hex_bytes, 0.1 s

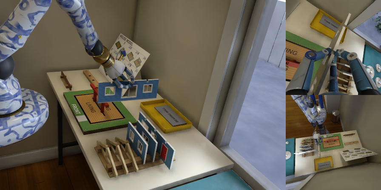R 9 552 1172, 65 71 26, 42 -5 -91, 3, tips 0 -14 147, 5 4 145, -7 4 144. Base. Camera 764, 6 46 89, 99 -13 0

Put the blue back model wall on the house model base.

7FE7A07F68A380075DEE580080A7F4800800800800800800800800800
